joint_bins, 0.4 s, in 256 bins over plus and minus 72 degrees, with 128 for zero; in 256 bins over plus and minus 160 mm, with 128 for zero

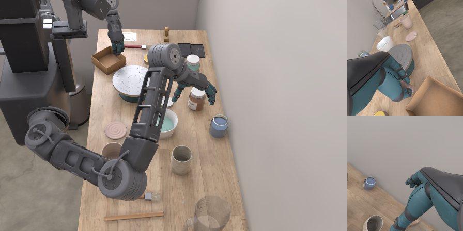R joints 111 48 -71 107 -98 99 -124, 506 -184 409, 0 0 -100, 100 0 0, 96, tips 15 -12 123, 21 106 124, 4 106 125, -13 107 122. L joints 43 122 -62 126 144 -60 -92, 280 418 123, 0 -1 -100, -18 98 -1, 14, tips 15 -31 124, 21 -58 125, 4 -61 125, -13 -54 122. Torso joints 372. Base. Camera 252 -934 1249, 16 62 -77, 98 -17 7

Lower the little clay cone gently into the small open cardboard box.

128 128 128 128 128 128 128 255 128 128 128 128 128 128 128 128 128 128 128 128 131 132 117 122 128 118 107 0 128 128 128 128 128 128 128 128 128 128 128 128 128 128 128 128
